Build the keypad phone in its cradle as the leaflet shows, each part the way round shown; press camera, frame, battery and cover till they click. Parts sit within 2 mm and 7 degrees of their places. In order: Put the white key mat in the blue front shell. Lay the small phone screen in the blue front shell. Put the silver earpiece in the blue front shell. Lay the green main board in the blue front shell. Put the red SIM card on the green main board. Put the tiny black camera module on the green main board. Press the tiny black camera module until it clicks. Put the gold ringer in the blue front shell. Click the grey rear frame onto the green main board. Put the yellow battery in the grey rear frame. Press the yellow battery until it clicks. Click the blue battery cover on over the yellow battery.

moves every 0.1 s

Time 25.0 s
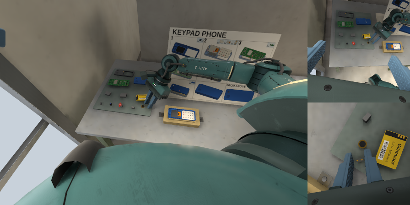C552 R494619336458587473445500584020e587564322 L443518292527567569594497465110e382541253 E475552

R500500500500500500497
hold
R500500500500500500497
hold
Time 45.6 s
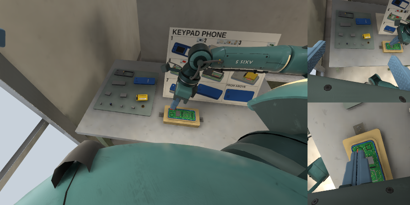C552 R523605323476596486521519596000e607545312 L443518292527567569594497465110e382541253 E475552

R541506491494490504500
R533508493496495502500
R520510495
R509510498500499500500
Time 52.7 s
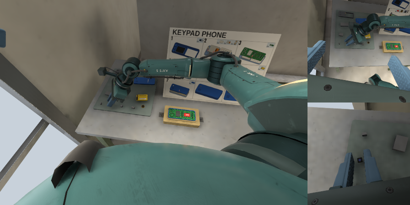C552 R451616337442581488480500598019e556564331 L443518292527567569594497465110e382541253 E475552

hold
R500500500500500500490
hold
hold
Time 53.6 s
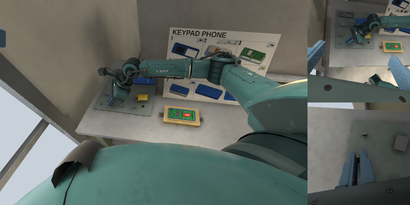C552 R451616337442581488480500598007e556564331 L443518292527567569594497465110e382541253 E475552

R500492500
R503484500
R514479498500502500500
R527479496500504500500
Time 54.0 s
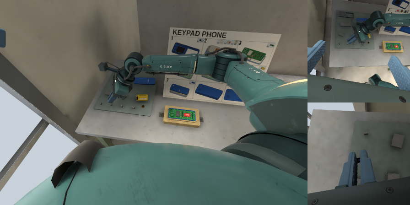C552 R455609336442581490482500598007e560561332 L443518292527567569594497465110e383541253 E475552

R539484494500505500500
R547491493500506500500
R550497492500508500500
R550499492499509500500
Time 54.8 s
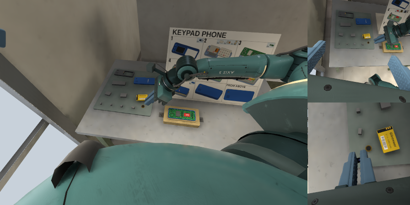C552 R497606330441581504506500600007e600551317 L443518292527567569594497465110e382541253 E475552

R550502493500507500500
R546504493500505500500
R539507494499504500500
R531509495
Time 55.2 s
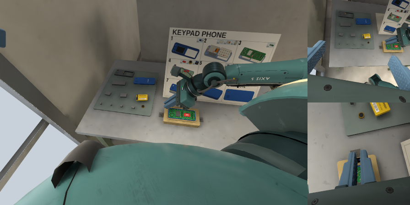C552 R516608327441581508514500599007e616543302 L443518292527567569594497465110e382541253 E475552

R519510498500501499500
R508509499
R502507500
R501504500
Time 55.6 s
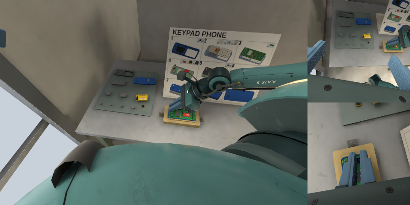C552 R519611327442581508514500599007e618541298 L443518292527567569594497465110e382541253 E475552

hold
hold
hold
R500502500
R499503500
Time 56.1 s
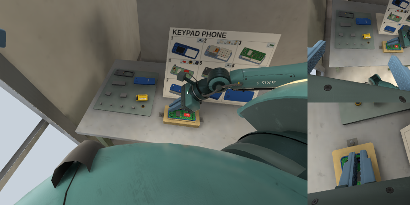C552 R519612327442581508514500599007e618541298 L443518292527567569594497465110e382541253 E475552

R499504500
R499503500
hold
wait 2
R500501500
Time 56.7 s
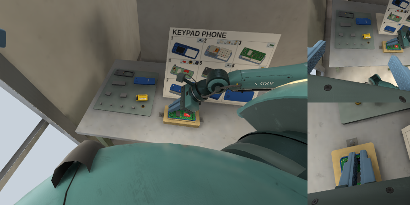C552 R519613327442581508514500599007e618542299 L443518292527567569594497465110e382541253 E475552

R500502500500500500505
R500502500
hold
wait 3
R500497500
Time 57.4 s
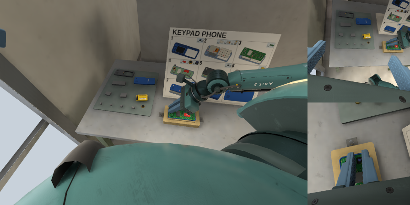C552 R519614327442581508514500599012e618542299 L443518292527567569594497465110e382541253 E475552

R499494500
R499495500
hold
hold
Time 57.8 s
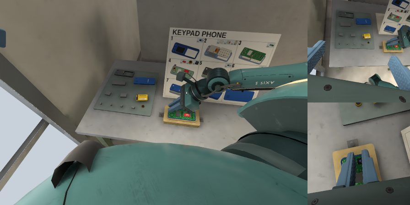C552 R519612327442581508514500599012e618542299 L443518292527567569594497465110e382541253 E475552

R500500500500501500488
hold
hold
hold
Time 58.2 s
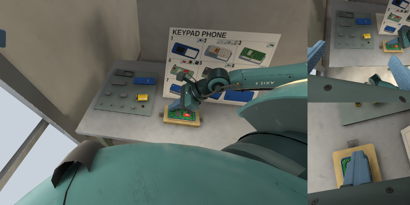C552 R519612327442581509515500599000e618542299 L443518292527567569594497465110e382541253 E475552

hold
R500502500
R500503500
R500503500
R500503500
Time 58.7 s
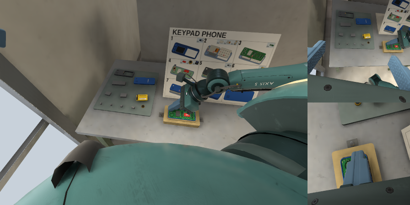C552 R519613327442581509515500599000e618542299 L443518292527567569594497465110e382541253 E475552

hold
hold
R499495500
R496488501500500500514
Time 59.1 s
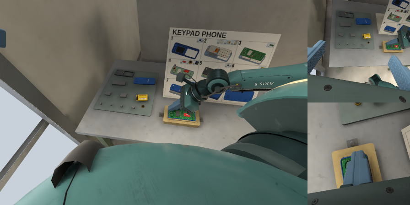C552 R519612327442581509515500599000e618542299 L443518292527567569594497465110e382541253 E475552

R485484505500501500509
R472485508499503500519
R461490511499504499500
R456496513500505498516e464520538
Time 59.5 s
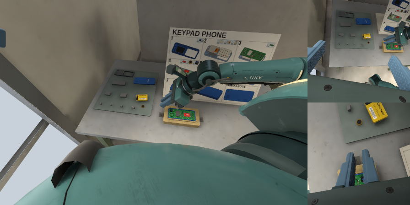C552 R508606330443581510518500598018e611547307 L443518292527567569594497465110e382541253 E475552

R456500513500505498500
R459504512500504499500
R466509509500503499500
R476513506500502499500
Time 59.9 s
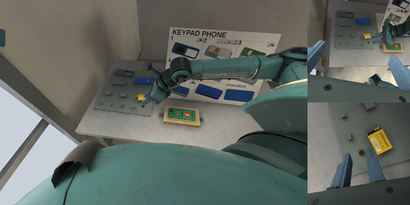C552 R490608335446583514524500597025e595554320 L443518292527567569594497465110e382541253 E475552

R487513503
R495511501
R499507501
hold
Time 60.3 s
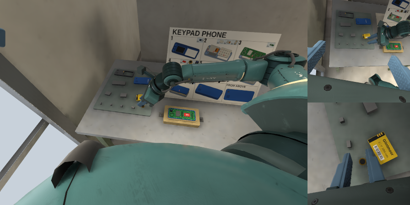C552 R487612336446583514525500597025e591557322 L443518292527567569594497465110e382541253 E475552

R500501500
hold
hold
hold
R502506500
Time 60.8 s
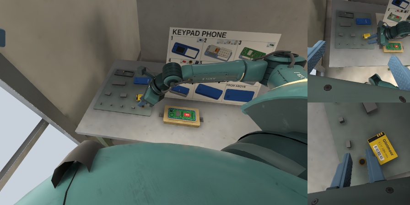C552 R487613336446583514525500597025e591558322 L443518292527567569594497465110e382541253 E475552

R503512501
R502514501
R500511501
R500507500
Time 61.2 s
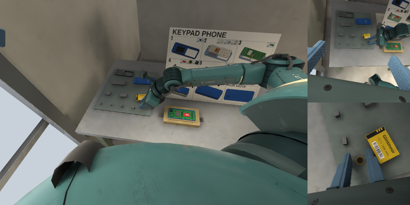C552 R487618336446583514525500597025e591559321 L443518292527567569594497465110e382541253 E475552

R500504500
hold
hold
R500500500500500500488
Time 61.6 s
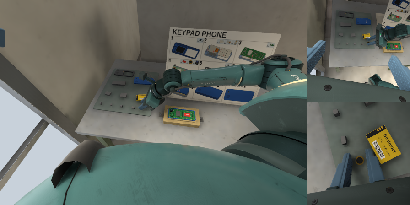C552 R487619336446583514525500597025e591560321 L443518292527567569594497465110e382541253 E475552

hold
hold
hold
hold
hold
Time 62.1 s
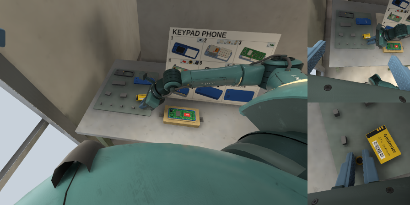C552 R487619336446583514525500597014e591560321 L443518292527567569594497465110e382541253 E475552

R501492500
R502483499
R510475495
R520472490
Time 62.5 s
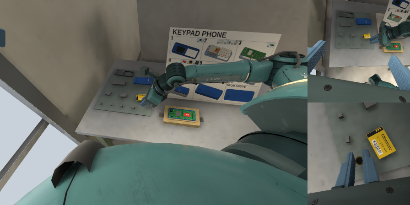C552 R491611335446583514525500597014e594557320 L443518292527567569594497465110e383541253 E475552

R532479485500501500500
R541488481
R546497479
R543502480
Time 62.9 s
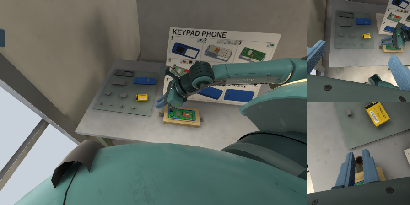C552 R508606327446583515526500596014e609548309 L443518292527567569594497465110e382541253 E475552

R536506483
R529509487
R517511492
R508510496
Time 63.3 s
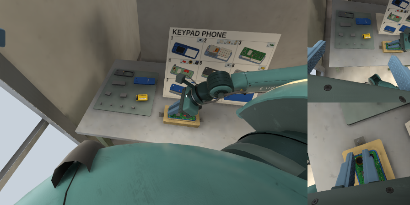C552 R518610322446583515526500597014e618541298 L443518292527567569594497465110e382541253 E475552

R503507499
R501504500
hold
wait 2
R500501500
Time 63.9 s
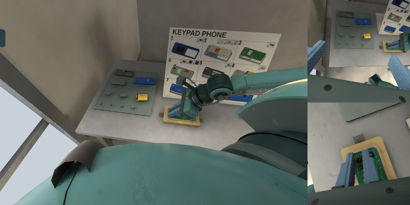C552 R519611321446583514526500597014e618541298 L443518292527567569594497465110e382541253 E475552

R500503501
R500504500
R500503500
hold
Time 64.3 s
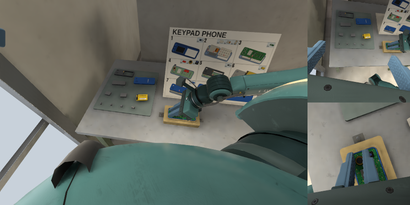C552 R519613322446583514526500597014e618542298 L443518292527567569594497465110e382541253 E475552

R500501500
hold
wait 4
R500501500
hold
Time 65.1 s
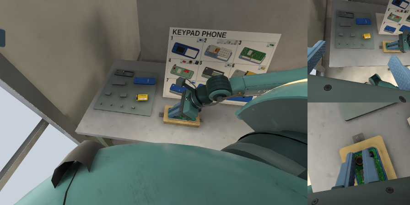C552 R519613322446583514526500597014e618542298 L443518292527567569594497465110e382541253 E475552

hold
hold
R500500500500500500504
hold
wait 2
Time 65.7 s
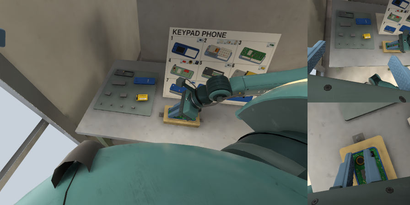C552 R519613322446583514526500597018e618542298 L443518292527567569594497465110e382541253 E475552

hold
hold
R500498499
R501497500
R500496505
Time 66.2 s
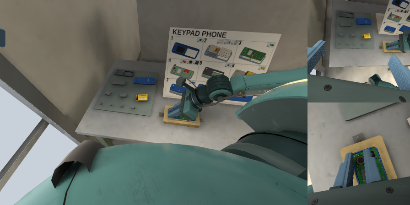C552 R519613321446583514526500597018e618541298 L443518292527567569594497465110e382541253 E475552

R499496511
R499497512
R499499511
R499500507
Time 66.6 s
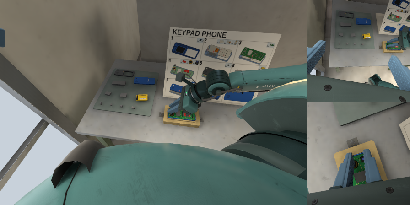C552 R519611326446583514526500597018e618542299 L443518292527567569594497465110e382541253 E475552

R500501504
hold
R500500500
hold
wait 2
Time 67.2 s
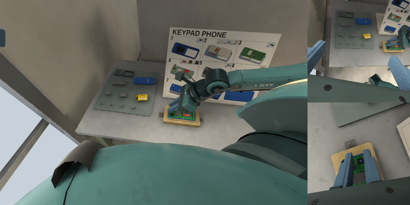C552 R519612327446583514526500597018e617542299 L443518292527567569594497465110e382541253 E475552

hold
hold
R500500500500500500482
hold
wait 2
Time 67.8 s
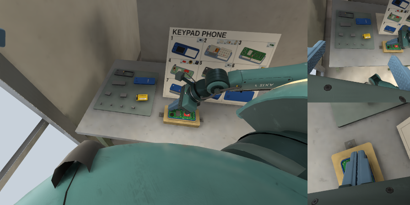C552 R519612327446583514526500597000e617542299 L443518292527567569594497465110e382541253 E475552

R500501500
R500502500
R500503500
R500503500
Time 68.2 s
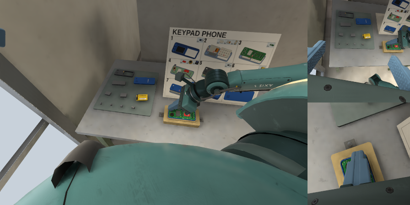C552 R519612327446583514526500597000e617542300 L443518292527567569594497465110e382541253 E475552

R500503500
hold
hold
hold
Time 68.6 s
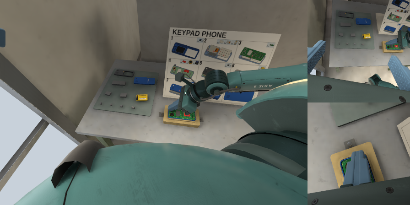C552 R519613327446583515526500597000e617543300 L443518292527567569594497465110e382541253 E475552

R500503500
hold
hold
hold
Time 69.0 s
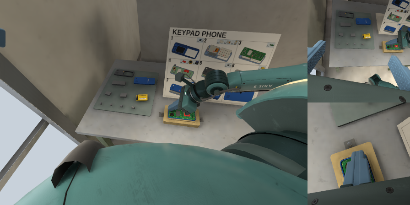C552 R519613327446583515526500597000e617543300 L443518292527567569594497465110e382541253 E475552

R500504500
hold
hold
R500505500
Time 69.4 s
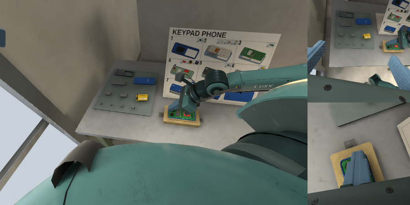C552 R519613327446583515526500597000e617543300 L443518292527567569594497465110e382541253 E475552

hold
hold
R500506500
hold
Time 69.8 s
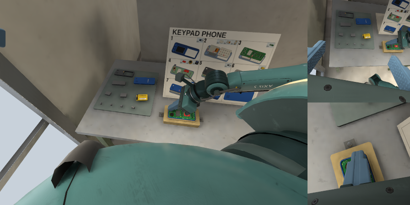C552 R519613327445582515526500597000e617543300 L443518292527567569594498465110e382541253 E475552

hold
R500503500
R500499500
R499492501
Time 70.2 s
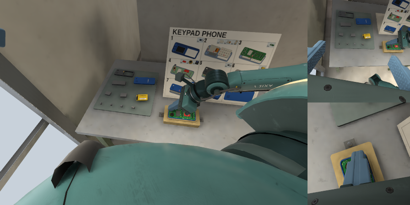C552 R519612327446583514526500597000e617542299 L443518292527567569594497465110e382541253 E475552

R495485503500500500514
R485484510500500500507
R472486518500499500514e480510526
R463490525500499499500
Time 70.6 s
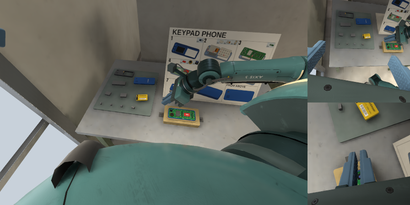C552 R510606333446583514525500597011e613545305 L443518292527567569594498465110e382541253 E475552

R460495528500499499517
R459498529499499499500
R459499530500499499511
R461500531500499499500
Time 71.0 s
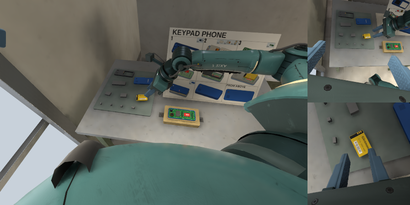C552 R492605345448584512523500597034e597552320 L443518292527567569594498466110e382541253 E475552

R462500534500499499512
R464499537500499499500
R467500538500499499512
R470500540500499499500
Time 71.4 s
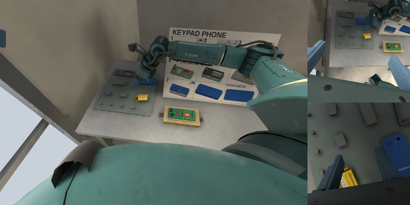C552 R477605362449586510522501598055e578555329 L443518292527567569594498466110e382541253 E475552

R472500542501499499503e458498513
R474500544501499499500
R476501545
R478503545
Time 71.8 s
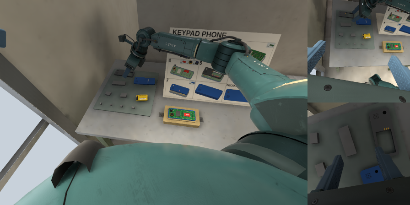C552 R466605380450586510520501598057e559555334 L443518292527567569594498466110e382541253 E475552

R480506543501500499500
R483512535
R488516526
R495515515
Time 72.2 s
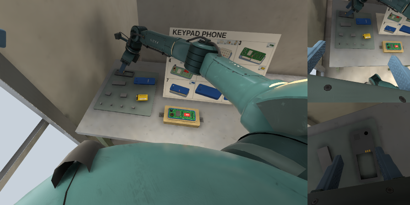C552 R459610393451587509520500598057e537555333 L443518292527567569594498466110e382541253 E475552

R499512507
R501509503
R500505502500500500500
hold
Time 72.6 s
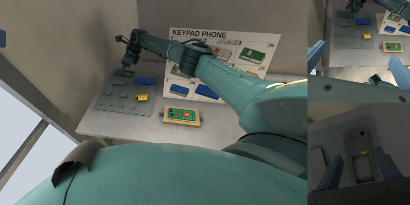C552 R459613395451587509520500598057e533556332 L443518292527567569594497465110e382541253 E475552

R500500500
hold
hold
R501505500
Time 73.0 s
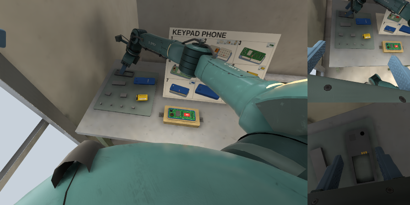C552 R459613395451587510520500598057e533556332 L443518292527567569594497465110e382541253 E475552

R501510500
R500511500
R500509501
R500506501
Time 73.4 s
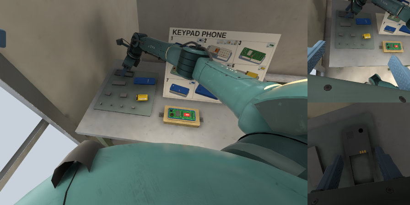C552 R459618395451587510520500598057e531557331 L443518292527567569594497465110e382541253 E475552

R500504500
hold
hold
R500500500500500500485
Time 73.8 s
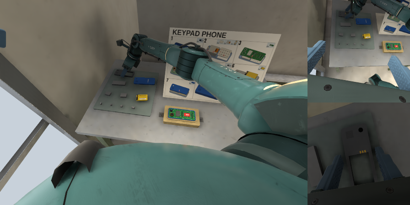C552 R459618395451587510520500598056e531558330 L443518292527567569594497465110e382541253 E475552

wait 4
R500500500500500500494
hold
hold
R500491500
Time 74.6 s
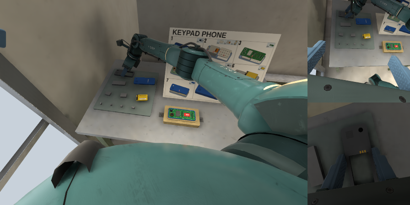C552 R459618395451587510520500598045e531558330 L443518292527567569594497465110e382541253 E475552

R501482498
R505476491
R510475481
R516479470500499500500
